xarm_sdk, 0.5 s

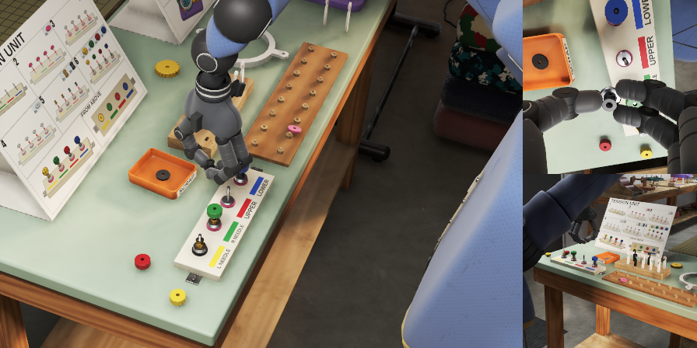R 591 136 975, 1 0 -100, -100 7 -1, 11, tips 0 -19 159, 15 15 160, -15 15 160. Base. Camera -86 1071 2071, 37 -62 -69, -82 -56 6
arm.set_servo_cartesian([590.7, 135.8, 974.8, -179.4, 0.2, -94.3])
arm.set_gripper_position(63)
arm.move_thumb(0.0, -19.0, 159.3)
arm.move_index(15.2, 14.8, 160.4)
arm.move_middle(-15.2, 14.7, 160.3)
base.move(0.0, 0.0, 0.0)

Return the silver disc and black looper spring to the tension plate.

arm.set_servo_cartesian([560.6, 110.3, 976.7, -179.9, 0.0, -99.2])
arm.set_gripper_position(0)
arm.move_thumb(0.0, -14.4, 156.3)
arm.move_index(15.2, 11.0, 158.2)
arm.move_middle(-15.2, 10.9, 158.0)
